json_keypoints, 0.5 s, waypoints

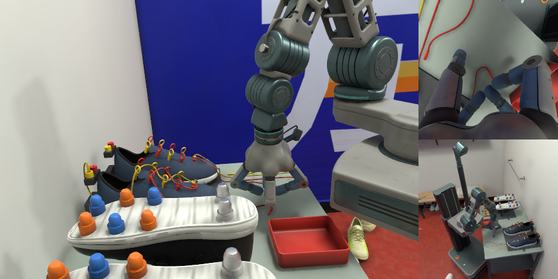R 297 193 35, 8 -9 -99, -67 73 -12, 59, tips 0 -75 166, 21 0 124, 0 3 125, -21 0 124. Base. Camera -122 708 433, 72 -60 -34, -66 -75 -7
{"arm": {"points": [287.0, 203.6, 153.8, 323.0, 164.0, 39.4, 270.2, 221.9, 29.9], "thumb": [0.0, -75.1, 165.7], "index": [20.9, 0.0, 124.5], "middle": [0.0, 2.8, 124.7], "ring": [-20.8, 0.0, 124.4]}, "base": [0.0, 0.0, 0.000]}

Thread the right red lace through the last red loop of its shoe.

{"arm": {"points": [286.8, 203.7, 153.6, 326.0, 160.6, 39.8, 266.9, 225.4, 29.2], "thumb": [0.0, -98.1, 156.4], "index": [20.6, 0.0, 124.8], "middle": [0.0, -9.3, 115.7], "ring": [-20.2, 0.0, 124.3]}}
